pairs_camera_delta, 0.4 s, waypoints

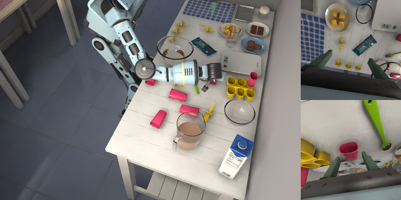R 333 -125 1368, 22 2 97, -94 -28 22, 66. L 365 -532 1452, 1 61 79, -36 74 -56, 110. Base. Camera 1057, -1 -61 -79

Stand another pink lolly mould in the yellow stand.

R: position x=+3 y=+8 z=+29 rotation rx=-0.1 ry=+0.1 rz=+0.0 | L: position x=+0 y=+0 z=+0 | base forward=+0 left=+0 turn_left=+0.0
